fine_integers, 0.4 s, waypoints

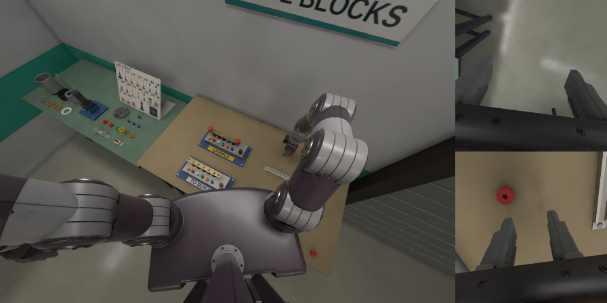R 388 -369 71, -1 1 -100, -83 56 1, 42. L 56 483 309, 0 -1 -100, -89 45 -1, 94. Base. Camera 4 -6 862, 46 -4 -89, -9 -100 0
38792,-36861,7096,-14711,27752,231,4179,5608,48316,30931,16425,-26764,145,9400,0,0,0

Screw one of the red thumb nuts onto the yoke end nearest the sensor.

39239,-40705,4778,-14730,27796,30,4179,5633,48258,30955,16423,-26760,133,9400,6,-6,3
